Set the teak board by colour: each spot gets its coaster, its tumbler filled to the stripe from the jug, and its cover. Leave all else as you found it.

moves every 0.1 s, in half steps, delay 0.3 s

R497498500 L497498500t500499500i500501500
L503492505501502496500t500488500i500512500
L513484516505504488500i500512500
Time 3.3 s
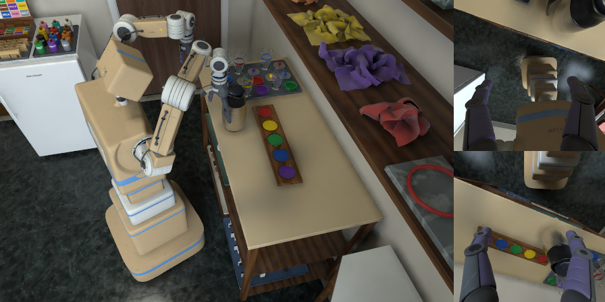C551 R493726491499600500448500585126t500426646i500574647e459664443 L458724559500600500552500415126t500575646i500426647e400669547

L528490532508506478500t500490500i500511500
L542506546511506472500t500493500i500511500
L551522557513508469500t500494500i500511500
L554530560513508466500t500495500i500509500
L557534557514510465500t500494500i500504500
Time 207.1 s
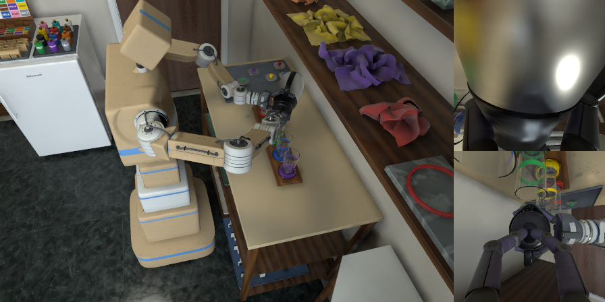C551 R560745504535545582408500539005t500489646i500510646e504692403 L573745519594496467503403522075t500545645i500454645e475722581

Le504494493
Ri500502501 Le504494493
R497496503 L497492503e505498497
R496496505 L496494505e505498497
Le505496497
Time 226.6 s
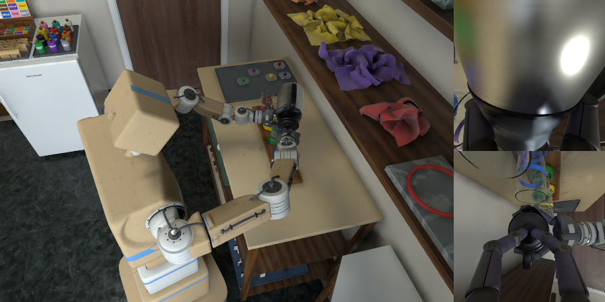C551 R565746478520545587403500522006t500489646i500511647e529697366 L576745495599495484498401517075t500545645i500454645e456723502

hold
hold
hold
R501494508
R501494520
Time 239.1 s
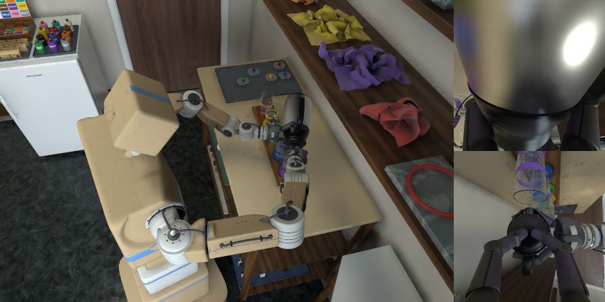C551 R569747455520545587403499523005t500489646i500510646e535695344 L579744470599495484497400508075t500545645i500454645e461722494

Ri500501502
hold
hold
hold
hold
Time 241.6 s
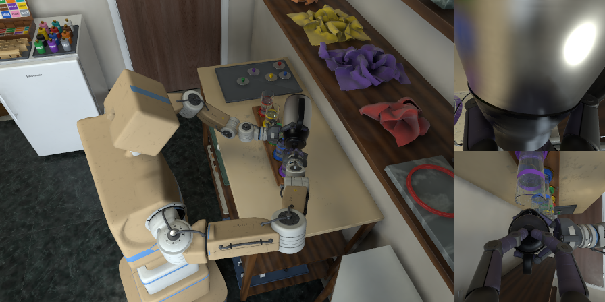C551 R568747452521545587403499523005t500489646i500511646e535695341 L579744469599496484497400508075t500545645i500454645e461722494

hold
hold
R500494513
R502494523
R499494510
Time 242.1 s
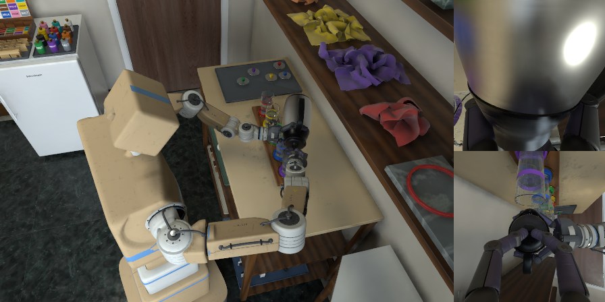C551 R568747452521545587403499523005t500489646i500511646e535695341 L579744469599496484497400508075t500545645i500454645e461722494

R494496489t500499500i500500501
R493498484
R495496488e500496500
hold
hold
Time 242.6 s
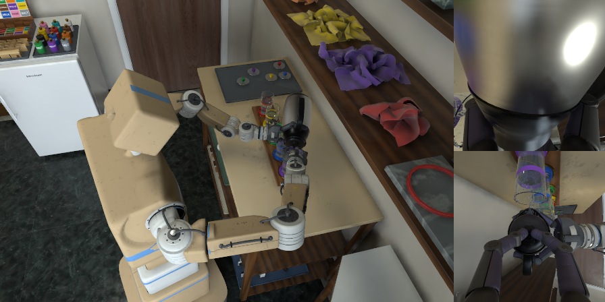C551 R568747453520545587403499523005t500489646i500510646e535695342 L579744469599496484497400508075t500545645i500454645e461722494

hold
hold
hold
hold
hold
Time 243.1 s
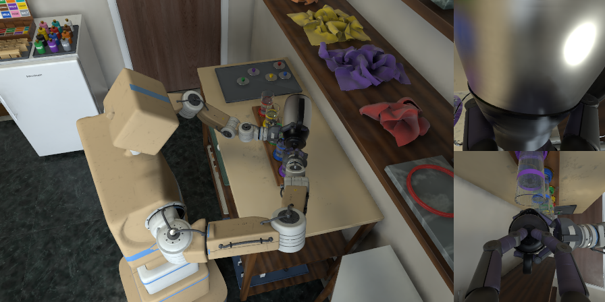C551 R568747452520545587403499523006t500489646i500510647e535694341 L579744469599496484497400508075t500545645i500454645e461721493

hold
hold
hold
hold
hold
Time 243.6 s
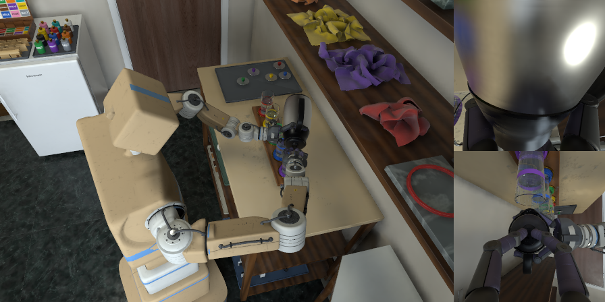C551 R568747452521545587403499523006t500489646i500510647e535694341 L579744469599496484497400508075t500545645i500454645e461721493

hold
hold
hold
hold
hold
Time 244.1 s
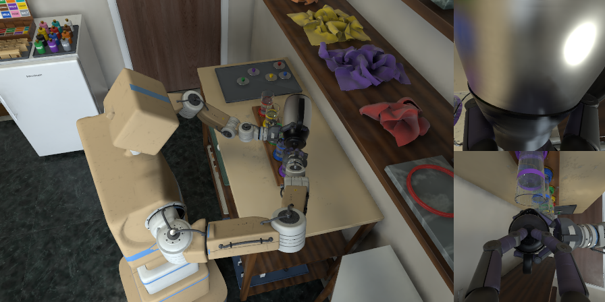C551 R568747452521545587403499523006t500489646i500510647e535694341 L579744469599496484497400508075t500545645i500454645e461721493

hold
hold
hold
hold
hold
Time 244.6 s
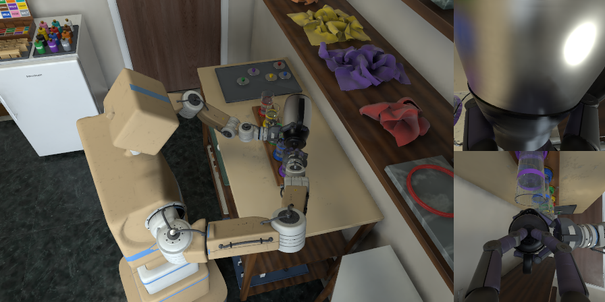C551 R568747452521545587403499523006t500489646i500510647e535694341 L579744469599496484497400508075t500545645i500454645e461721493

hold
hold
hold
hold
hold
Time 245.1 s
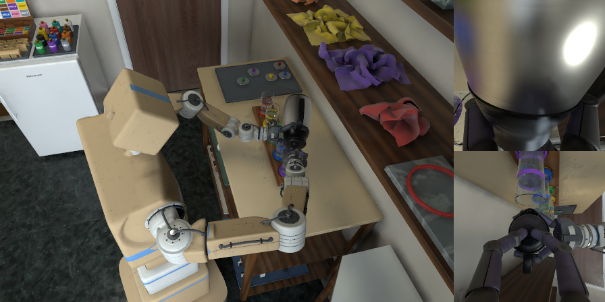C551 R568747452521545587403499523006t500489646i500510647e535694341 L579744469599496484497400508075t500545645i500454645e461721493

hold
hold
hold
hold
hold
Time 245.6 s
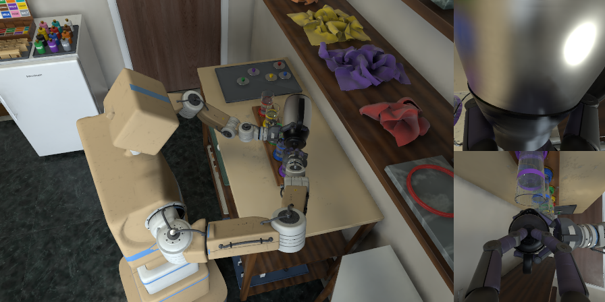C551 R568747452521545587403499523006t500489646i500510647e535694341 L579744469599496484497400508075t500545645i500454645e461721493

hold
hold
hold
hold
hold
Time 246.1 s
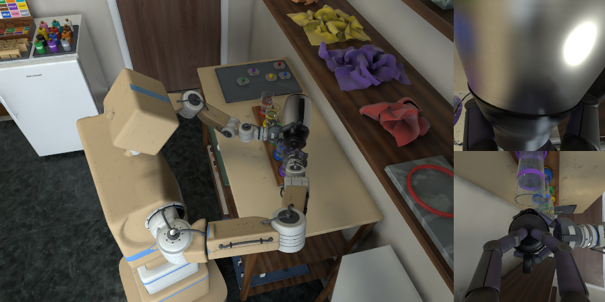C551 R568747452521545587403499523006t500489646i500510647e535694341 L579744469599496484497400508075t500545645i500454645e461721493

R491490479 L494472500
R487482457497500500500 L491450508502500501500
R486474433493506502500 L480438530489496504500
R487472423486512504500 L467446551476492506500
R490476428485512505500 L466454555475490505500
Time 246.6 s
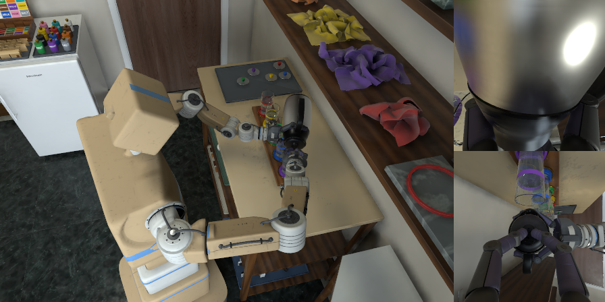C551 R568747451521545587403499523006t500489646i500510647e535694340 L579743469599496484497400508075t500545645i500454645e461720494

R494482442486510504500 L471466543482492503500
R499486449487510502500 L476472534486494504500
R500486445487510502500e490470475 L477472536485494503500
R500484429484512507500e485462466 L469466545479492503500
R503480410481516510500e480460459 L459464557472490505500
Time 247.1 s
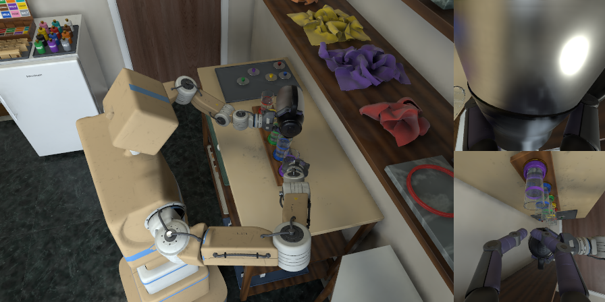C551 R566742434526554580405499531006t500489646i500510647e534686325 L572732479600496491499404527075t500545645i500454645e454713507

R505478399478518510500 L452458565468488504500
R504482398478518510500 L452464562468488504500
R505484399478518510500 L455464562467488501500e459488533
R508486399480520511500 L456468560469488500500e455488530
R509486397480520511500 L456470560469486500500e455490528
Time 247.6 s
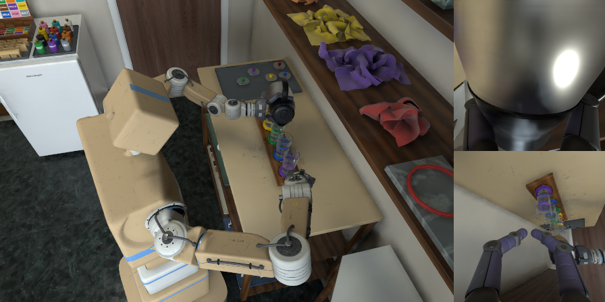C551 R567738414532566568409499543006t500489646i500510647e529677314 L564725493600498500499414552075t500545645i500454645e444710517

R508486399478518513500 L453474557470486501500e458494524
R507486400480518514500 L452476556469488500500e456492523
R506488397480520514500 L450480558467488498500e455492522
R504492406483518514500 L450484558467486498500e455494519
R505492417484516513500 L452488556467486498500e457496516
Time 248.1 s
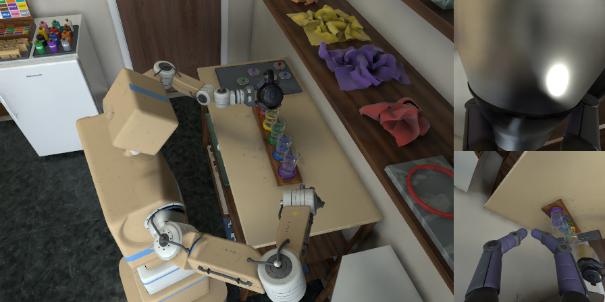C551 R570735388534579550418500557006t500489646i500510647e522672303 L553718509599499512491436577075t500546645i500454645e432708526

R504494434487512510500 L450492555467486495500e457498513
R502494452491510508500 L449498554467486495500
R499498473 L449504554467484495500
L449514551467484495500
L450526549467486493500
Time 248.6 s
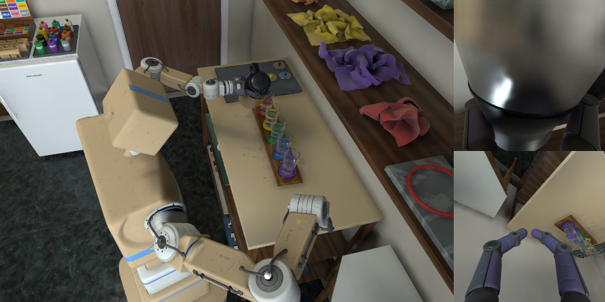C551 R572734365531589534427500568006t500489646i500510647e518669297 L540716524597502523479466591075t500546645i500454645e418708531

L449540551468486491500
L451558545470486492500
R497496497 L456574539472486492500
L465580528478488495500
L476576519487492497500e507530492
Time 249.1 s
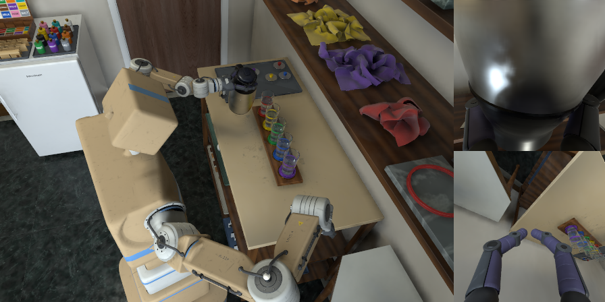C551 R572734362530590531428500570006t500489646i500510647e518669297 L527722538594504535465498594075t500546645i500455645e407710532

L485562508493496499500
L492542503496498499500
L496520502
hold
hold
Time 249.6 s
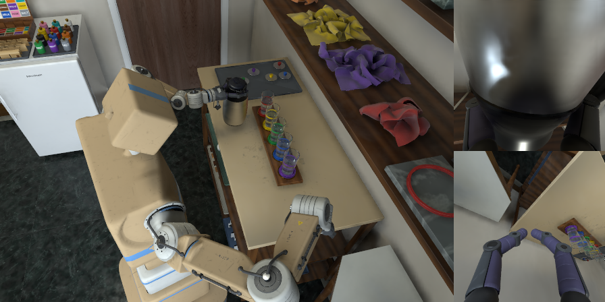C551 R572734362530590531428500570006t500489646i500510647e518669297 L519743545591505542458516589075t500547645i500456645e404718531

hold
hold
hold
hold
L498494496499500502500
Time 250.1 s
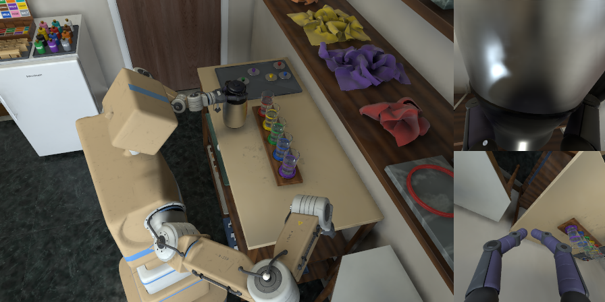C551 R572734362530590531428500570006t500489646i500510647e518669297 L519746546591505542458517589075t500547645i500456645e405720530

R500500497
L501494496
R498498496 L500494497499500502500
hold
L497494497
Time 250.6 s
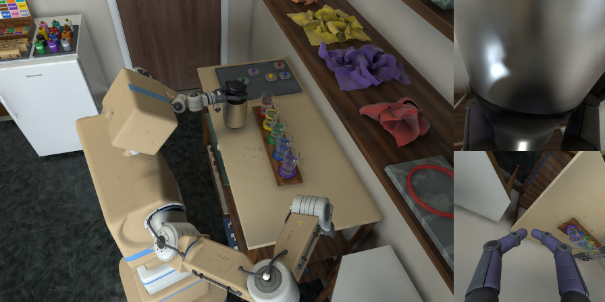C551 R572734362530590531428500570006t500489646i500510647e518669297 L519746546591505542458518589075t500547645i500456645e405720530

L497496497
L497510497497500503500
L497524497495500503500
L498528496495500503500
L498518496
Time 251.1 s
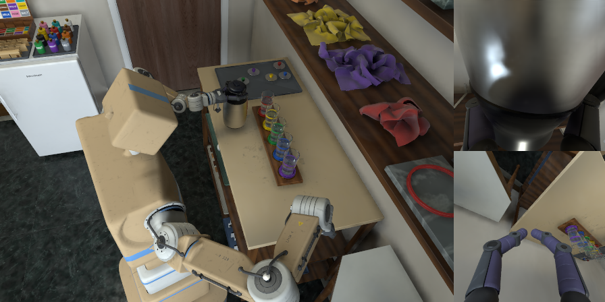C551 R572734362530590531428500570006t500489646i500510647e518669297 L519746546591505542458518589075t500547645i500456645e405720530

L497508497
L497498497499498502500
hold
hold
L498500499497500500500t500480499i500536493
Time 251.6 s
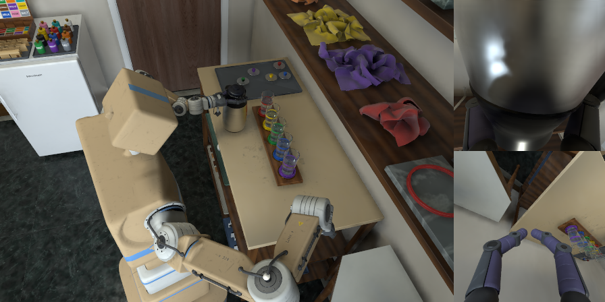C551 R572734362530590531428500570006t500489646i500510647e518669297 L519752546590507542457520588075t500547645i500456645e406723529

Lt500493500i500513500
Lt500501500i500499500
Lt500502500i500497500
Lt500504500i500496500
Lt500516501i500483501
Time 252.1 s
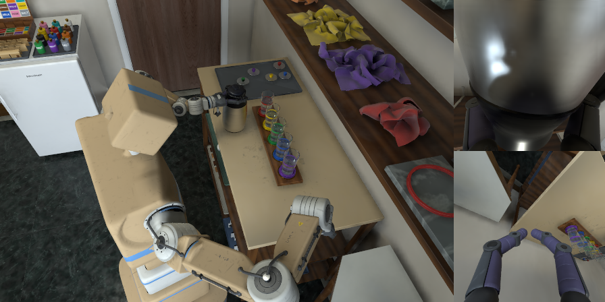C551 R572734361530590531428500570006t500489646i500510647e518669297 L519752546590507543457521588076t500548645i500455645e406723529

Lt500528499i500473500
Lt500519500i500474499
Lt500506501i500478495
Lt500501501i500489497
Lt500500501i500497499
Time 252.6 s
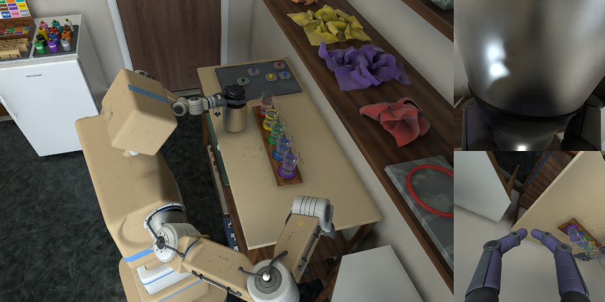C551 R572734361530590531428500570006t500489646i500510647e518669297 L519753545590508543457521588115t500567646i500436646e406723529

Lt500499500i500503502
Li500507504
Li500508504
Li500510505
Lt500499501i500510504
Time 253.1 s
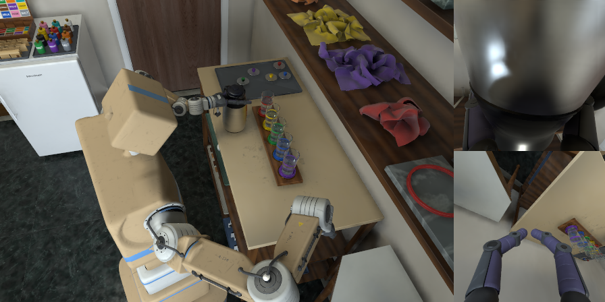C551 R572734361530590531428500570006t500489646i500510647e518669297 L519753545590508543456521587126t500576646i500414642e406723529

Li500509503
Li500508503
Li500506502
Lt500498500
Li500504501
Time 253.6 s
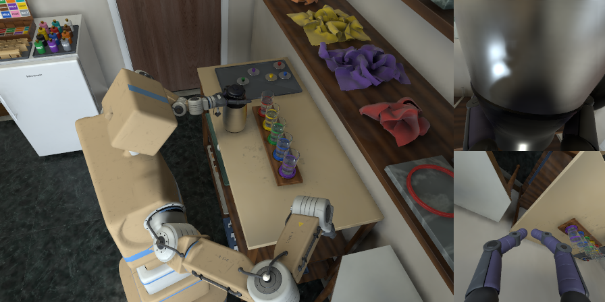C551 R572734361530590531428500570006t500489646i500510647e518669297 L519753545590508543456521587126t500575646i500424646e406723529

hold
Li500501500
Lt500501500
Li500499500
hold
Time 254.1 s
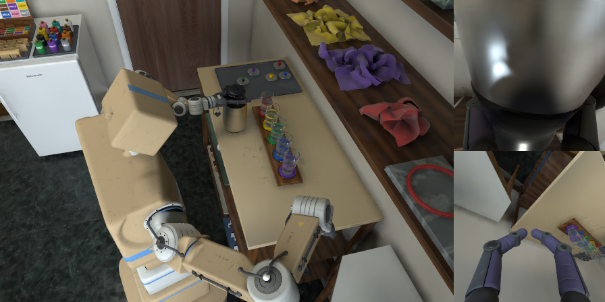C551 R572734361530590531428500570006t500489646i500510647e518669297 L519753545590508543456521587126t500573646i500429648e406723529

Li500499500
hold
hold
hold
hold
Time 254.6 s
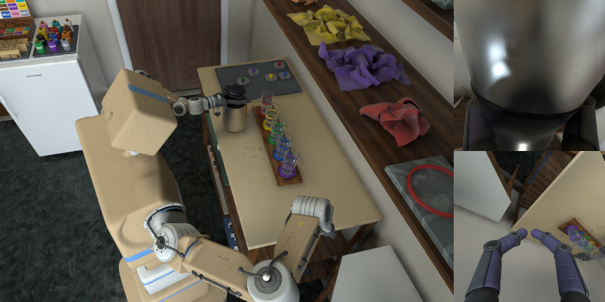C551 R572734361530590531428500570006t500489646i500510647e518669297 L519753545590508543456521587126t500574646i500427647e406723529

hold
hold
L498502499
L494506498
L472504489i500500501
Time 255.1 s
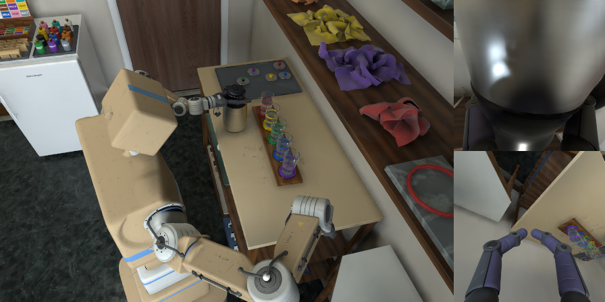C551 R572734361530590531428500570006t500489646i500510647e518669297 L519753545590508543456521587126t500574646i500426647e406723529

L447498478t500501500i500501500
L422492468i500501500
L413490463e448486505
L443492475t500499500i500499500
L478494489i500499500
